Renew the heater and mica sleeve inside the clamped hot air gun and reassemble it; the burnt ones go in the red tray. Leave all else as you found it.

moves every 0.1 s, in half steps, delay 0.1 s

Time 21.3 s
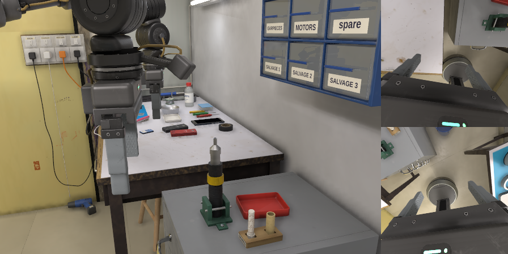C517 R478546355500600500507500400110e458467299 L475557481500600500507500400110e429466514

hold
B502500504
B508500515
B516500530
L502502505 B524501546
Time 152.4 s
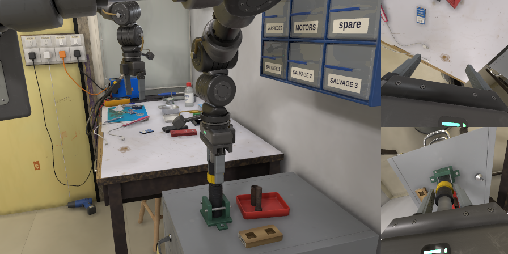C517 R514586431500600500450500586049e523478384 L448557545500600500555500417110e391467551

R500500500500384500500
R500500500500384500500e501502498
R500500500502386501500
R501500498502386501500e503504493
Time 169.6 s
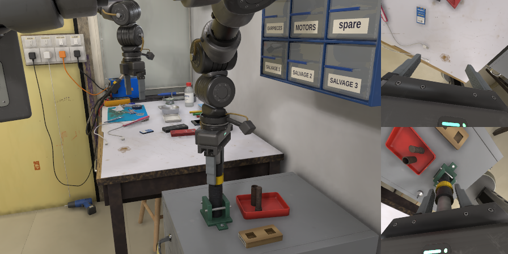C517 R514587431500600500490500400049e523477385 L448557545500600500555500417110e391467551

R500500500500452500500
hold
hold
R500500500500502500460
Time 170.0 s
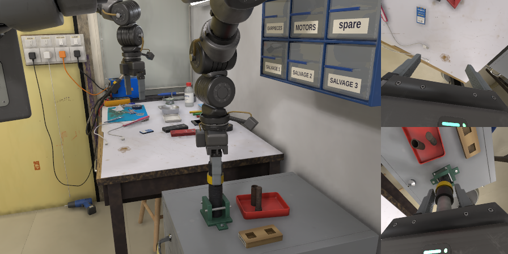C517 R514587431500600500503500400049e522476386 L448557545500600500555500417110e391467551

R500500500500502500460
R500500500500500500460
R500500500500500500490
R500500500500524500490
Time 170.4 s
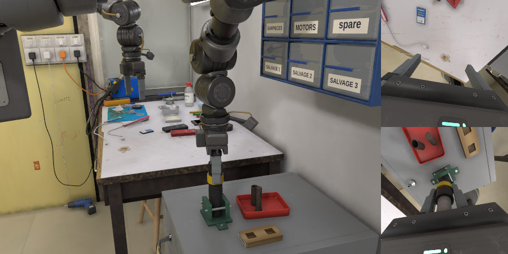C517 R514587431500600500502500400039e522476386 L448557545500600500555500417110e391467551

R500500500500564500490
R500500500500596500500
R500500500500608500500
R500500500500610500500
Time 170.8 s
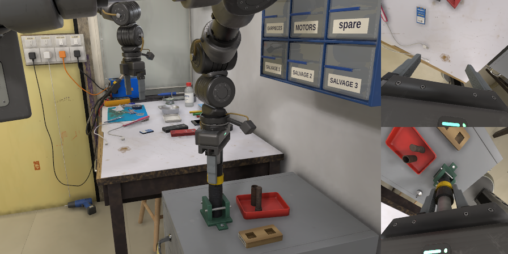C517 R514587431500600500448500415039e523480383 L448557545500600500555500417110e391467551

R500500500500610500500
R500500500500610500500
R500500500500610500500
R500500500500608500500
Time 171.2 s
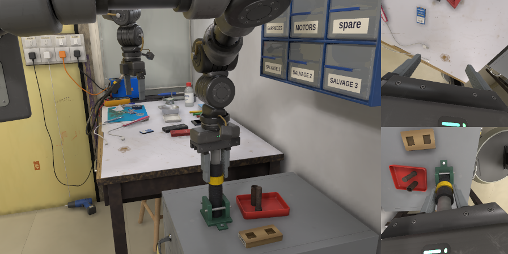C517 R514587431500600500401500485039e525485381 L448557545500600500555500417110e391467551

R500500500500610500500e503518493
R500500500500612500500
R500500500500610500500
R500500500500610500500
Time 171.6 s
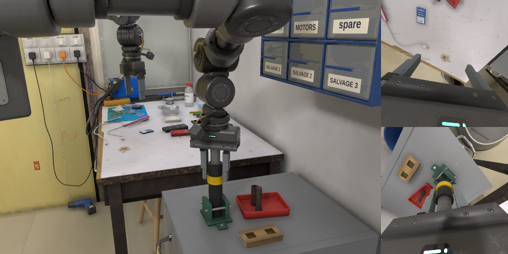C517 R514587431500600500418500558039e525489379 L448557545500600500555500417110e391466551

R500500500500610500500
R500500500500610500500e500514494
R500500500500610500500
R500500500500610500500
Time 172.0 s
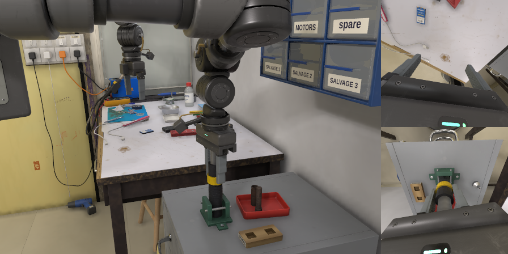C517 R514587431500600500482500598039e525492377 L448557545500600500555500417110e391466551

R500498500500610500500e501500498
R500498500500610500500
R500498500500610500500e501502498
R500498500500610500500e500496500
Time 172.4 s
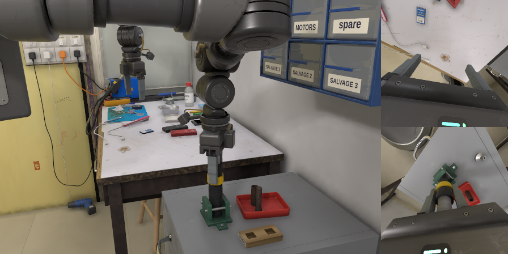C517 R514587431500600500556500583039e525494377 L448557545500600500555500417110e391466551

R500498500500610500500e500496500
R500498500500610500500e500502500
R500498500500610500500e501494498
R500498500500610500500
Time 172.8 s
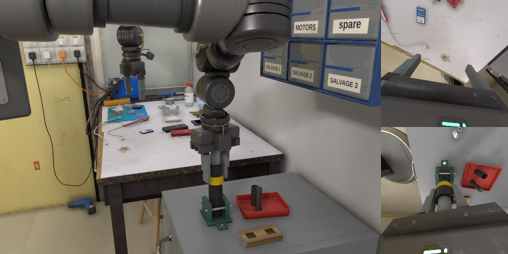C517 R514587431500600500596500529039e525493377 L448557545500600500555500417110e391466551

R500498500500610500500e500502500
R500498500500598500500e500496500
R500498500500580500500e500490500
R500498500500566500500
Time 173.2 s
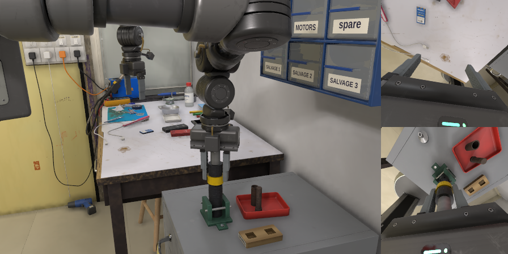C517 R514587431500600500591500457039e525493377 L448557545500600500555500417110e391466551

R500498500500562500500
R500498500500560500500
R500498500500560500500
R500498500500550500500e500504500
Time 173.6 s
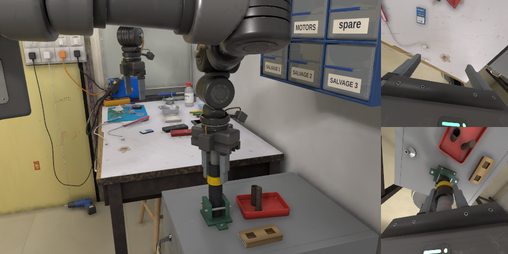C517 R514587431500600500570500429040e525495376 L448557545500600500555500417110e391466551

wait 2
R500500500500504500500
hold
R500500500500504500515
hold
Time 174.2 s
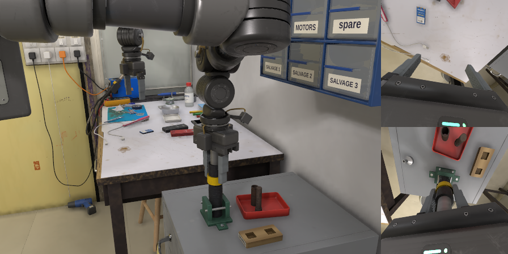C517 R514587431500600500562500421039e525495376 L448557545500600500555500417110e391466551

hold
hold
hold
hold
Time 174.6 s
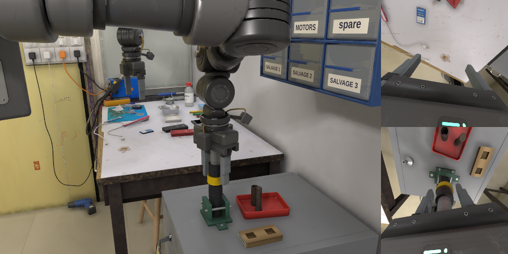C517 R514587431500600500561500420054e525495376 L448557545500600500555500417110e391466551

R498492499
R498484499
R500468500e503466499
R500454500e503448503
R500438500e503440499
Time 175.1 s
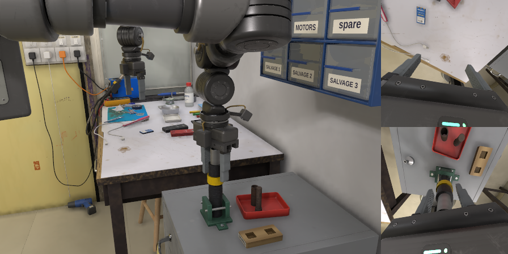C517 R514583431500600500561500420054e526489376 L448557545500600500555500417110e391466551

R498428499e502432494
R500422500e496422499
R499416502500498500500e492412499
R499420504499496502500e488420502
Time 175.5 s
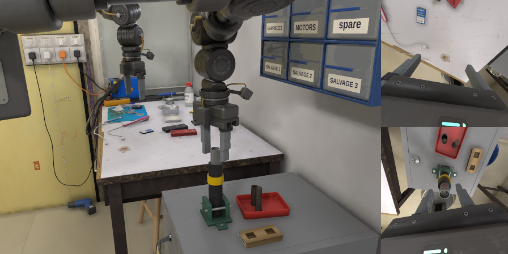C517 R514566431500600500561500421054e525474376 L448557545500600500555500417110e391467551

R500424511499494502500e488432504
R501444520500492500500
R501466530500490500500
R500496543500490500500
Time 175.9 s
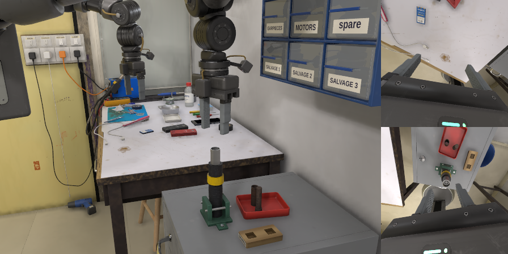C517 R514554435500600500565500424054e523464378 L448557545500600500555500417110e391466551

R500524554500490500470
R501554558500488500500
R500572560500486500500
R501586558500484500500
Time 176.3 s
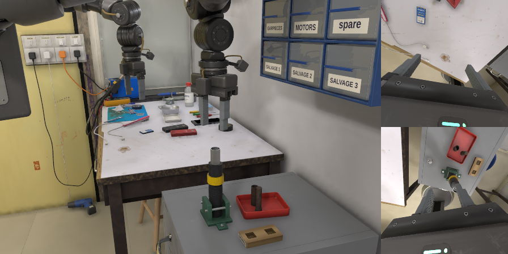C517 R514563446500600500571500430037e520471390 L448557545500600500555500417110e391466551

R500592556500484500500e476560568
R502596550501484498500e473562563
R501598548501484498500e472566560
R500594543503486499500e473570552
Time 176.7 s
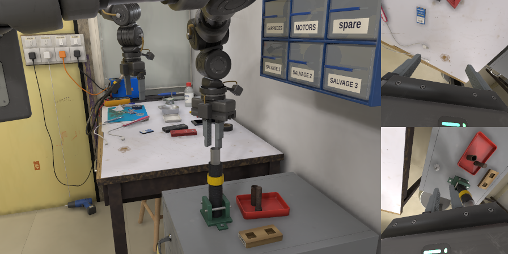C517 R514579456500600499578500437024e515483403 L448557545500600500555500417110e391466551

R501588537503486499500e471566542
R502572527501488498500e472554534
R500556517501492498500e478544528
R501538509500496500500e484526513
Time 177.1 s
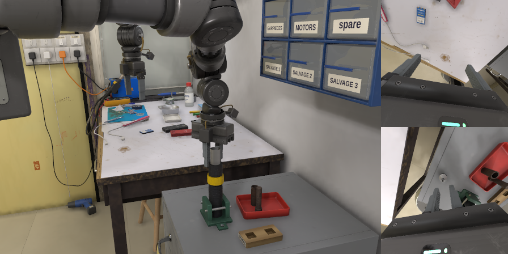C517 R514597463500600499583500445024e509495411 L448557545500600500555500417110e391466551

R500520504
R500508500500498500500
hold
R500500500
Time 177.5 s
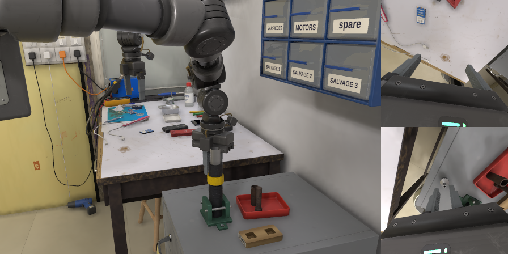C517 R514600463500600500584500446024e508497412 L448557545500600500555500417110e391466551

hold
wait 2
R500504500
R500508500
R500518500
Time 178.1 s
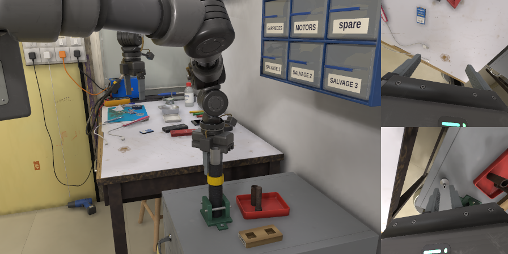C517 R514601464500600500584500446024e507497412 L448557545500600500555500417110e391466551

R500524500
R501528498
R501526498
R502518501
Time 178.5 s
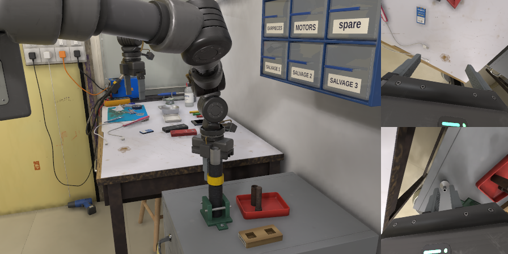C517 R515606463500600500584500446024e506502413 L448557545500600500555500417110e391466551

R500512500
hold
R500502500
hold
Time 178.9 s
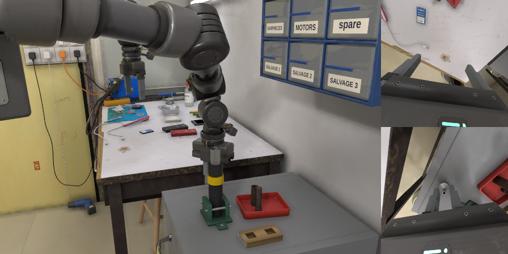C517 R515608464500600500584500446024e505503414 L448557545500600500555500417110e391466551

R500500500500500500476
hold
hold
hold
hold
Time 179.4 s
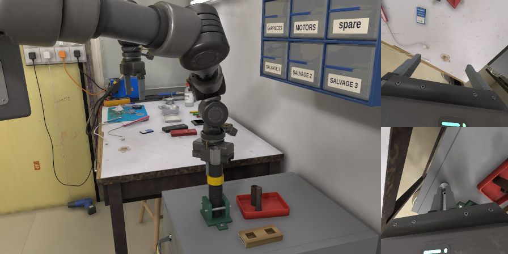C517 R515608464500600500584500446007e505503414 L448557545500600500555500417110e391466551

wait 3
R500496500
R500492500
R500482500
R498474499
R499464497
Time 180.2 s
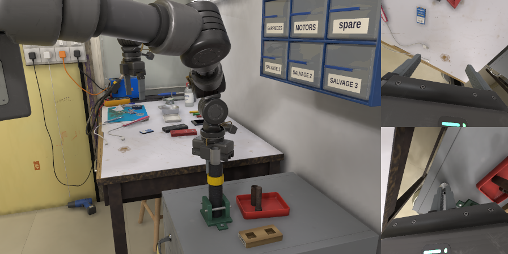C517 R515605464500600500584500446007e506501413 L448557545500600500555500417110e391466551

R499454497
R501434496
R499420491500500500500e520436478
R500406485e525426473
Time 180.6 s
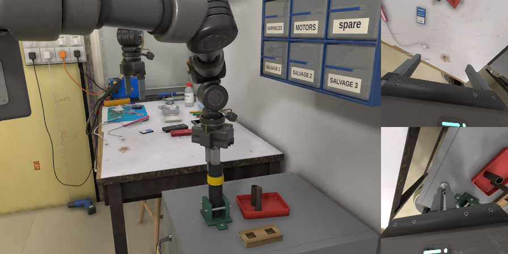C517 R514590462500600500584500446007e510491410 L448557545500600500555500417110e391466551

R501398477e524420466
R500392468e526422455
R499392459e525422447
R498400445e524426439
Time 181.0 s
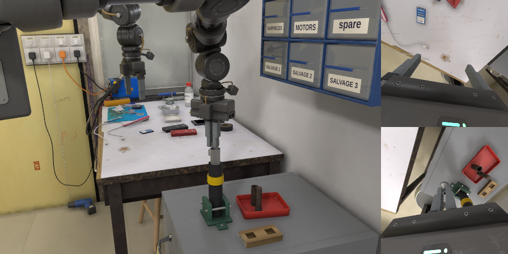C517 R514571457500600500584500446007e515475401 L448557545500600500555500417110e391466551

R498408435e523430430
R499424425e524444421
R499446420e522458421
R498474422e520476428
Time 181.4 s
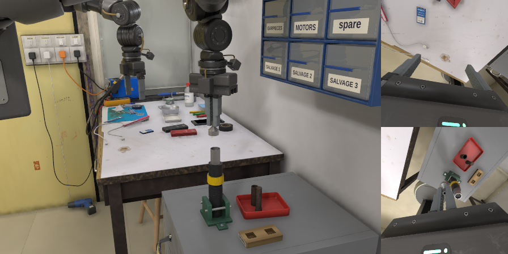C517 R514555442500600500584500446007e520463386 L448557545500600500555500417110e391466551

R498498433e517494440
R500516451e514510458
R500526468e510514474
R498524482
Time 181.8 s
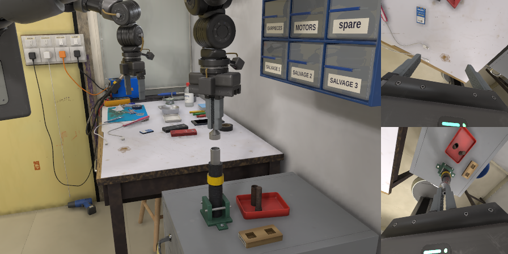C517 R514557432500600500584500446007e523464376 L448557545500600500555500417110e391466551

R499518491
hold
hold
hold
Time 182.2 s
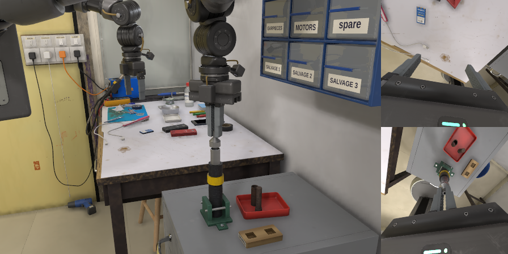C517 R514559431500600500584500446007e523465376 L448557545500600500555500417110e391466551

hold
hold
R500500500
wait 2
R499504497512500492500
R496508494523500485500
R496510494520500488500
R499508497510500495500
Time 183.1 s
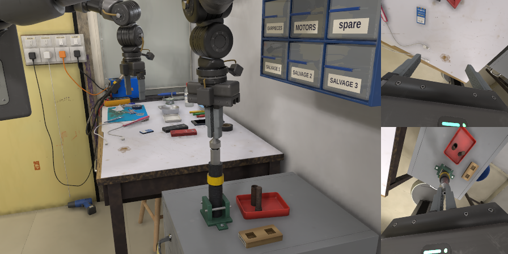C517 R514560430506599509584500446007e525467370 L448557545500600500555500417110e391466551

R503506503
R503504508497500501500
R503502508489500506500
R502502505484500509500
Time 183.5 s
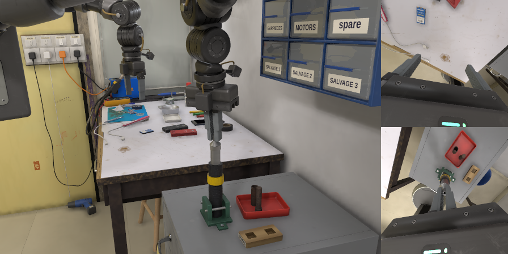C517 R514561431505600508584500446007e525468371 L448557545500600500555500417110e391466551

R501500503486500509500
R500502500489500506500
R499502497494500504500
hold
